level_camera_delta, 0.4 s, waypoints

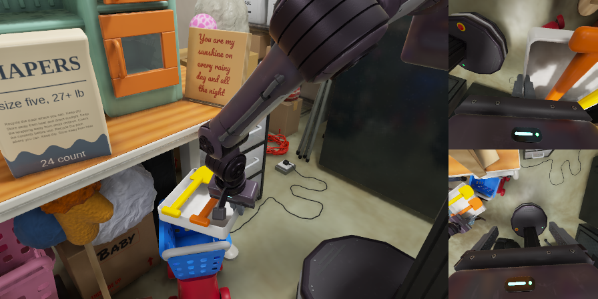R 251 166 860, 0 100 0, 73 0 68, 110. L 39 538 564, 17 93 31, -92 3 40, 3. Camera 1243, 0 53 85, 100 0 0

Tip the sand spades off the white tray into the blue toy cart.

R500500500 L491577532496466503498
